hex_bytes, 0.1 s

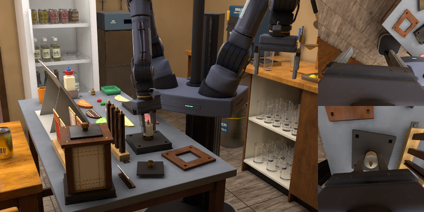R -38 515 1302, 8 99 -11, -82 0 -58, 36. L 379 246 1124, 0 100 0, -88 0 48, 110. Base. Camera 584, 0 31 95, 100 -1 0

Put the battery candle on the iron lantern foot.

7FD806832800800800C1D800800800800800800000800800800
